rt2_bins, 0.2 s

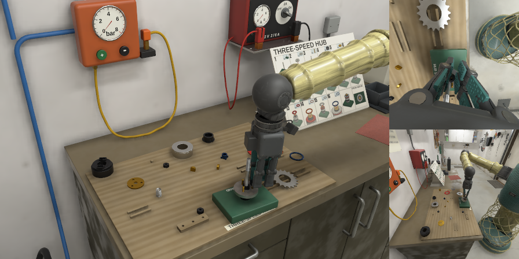R 565 -219 92, 0 0 -100, -73 68 0, 13. Camera 251 449 654, 53 -68 -51, -78 -62 1

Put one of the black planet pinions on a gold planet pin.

0 128 128 123 128 128 128 240
